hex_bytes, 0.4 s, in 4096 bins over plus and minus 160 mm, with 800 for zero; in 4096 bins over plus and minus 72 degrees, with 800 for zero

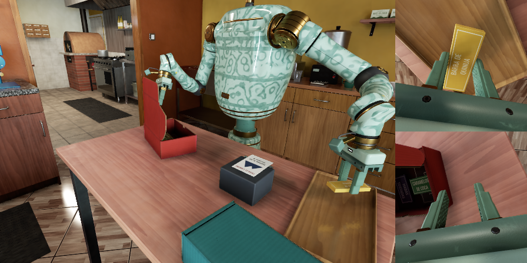R -188 274 1077, -19 91 -37, -45 25 86, 40. L 422 352 514, 1 100 0, -9 0 100, 36. Base. Camera 414, 1 37 93, 100 -2 0

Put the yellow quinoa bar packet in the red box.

800800800800800800A2EB5EA4158D8087FC790B1D800800800
